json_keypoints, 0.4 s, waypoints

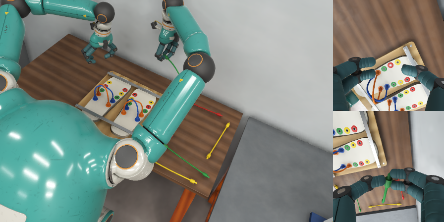R 599 -95 982, -1 -4 -100, 98 -18 -1, 6, tips 0 -13 129, 12 11 130, -12 10 131. L 493 147 924, 2 13 -99, 84 -53 -5, 43, tips 0 31 130, 12 -29 130, -12 -29 130. Base. Camera -280 -398 1752, 62 17 -76, 43 -89 15
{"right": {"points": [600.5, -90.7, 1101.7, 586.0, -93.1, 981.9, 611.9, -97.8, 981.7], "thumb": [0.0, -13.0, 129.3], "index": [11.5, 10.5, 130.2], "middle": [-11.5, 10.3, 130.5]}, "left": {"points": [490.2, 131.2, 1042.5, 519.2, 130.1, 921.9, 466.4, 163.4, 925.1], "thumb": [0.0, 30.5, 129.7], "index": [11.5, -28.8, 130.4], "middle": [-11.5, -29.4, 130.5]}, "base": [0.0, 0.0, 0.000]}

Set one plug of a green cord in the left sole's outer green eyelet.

{"right": {"points": [572.0, -68.6, 1158.4, 562.5, -69.4, 1038.4, 577.2, -83.1, 1039.0], "thumb": [0.0, -7.1, 125.8], "index": [11.5, 7.0, 128.7], "middle": [-11.5, 5.5, 128.2]}, "left": {"points": [496.9, 115.9, 1041.2, 526.5, 114.6, 920.8, 473.7, 147.8, 923.7], "thumb": [0.0, 30.5, 129.0], "index": [11.5, -28.7, 130.3], "middle": [-11.5, -29.5, 130.4]}, "base": [0.7, -0.7, 0.000]}
